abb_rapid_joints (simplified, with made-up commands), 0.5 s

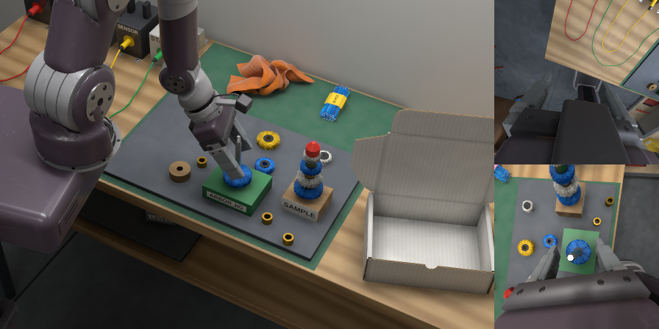R joints 15 27 57 96 -112 30 1, 329 -370 111, 5 -50 -87, -100 -9 0, 68. L joints 8 26 7 102 0 45 -8, 459 243 317, 0 0 -100, 0 -100 0, 94. Torso joints 831. Base. Camera -748 -676 1229, 68 18 -71, 29 -96 3
T_ROB_R: MoveAbsJ [15.4,26.9,57.4,96.1,-111.7,30.0,1.3], v10, fine, tool0;
T_ROB_R: g_MoveTo 67.8;
T_ROB_L: MoveAbsJ [7.8,26.1,7.2,102.1,0.0,44.5,-7.8], v10, fine, tool0;
T_ROB_L: g_MoveTo 94.0;
Set_torso [830.8];
Set_base [0.0,0.0,0.0];

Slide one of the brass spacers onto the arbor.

T_ROB_R: MoveAbsJ [28.2,20.8,46.5,107.2,-98.9,28.5,-11.1], v200, fine, tool0;
T_ROB_L: MoveAbsJ [7.8,26.2,7.2,102.0,0.0,44.6,-7.8], v10, fine, tool0;
Set_base [0.1,0.0,0.0];
